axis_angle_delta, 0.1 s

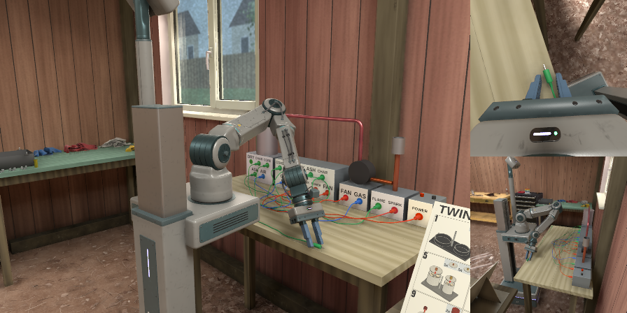R 213 -319 15, -18 -48 -86, -94 35 0, 29. Base. Camera -765 -890 522, 71 67 -19, 68 -73 -2

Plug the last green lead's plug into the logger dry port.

position: 0.0 0.0 -0.2; rotation: 1.00 0.10 0.00 0.5; gripper: 0.0
base: 0.0 0.0 0.0
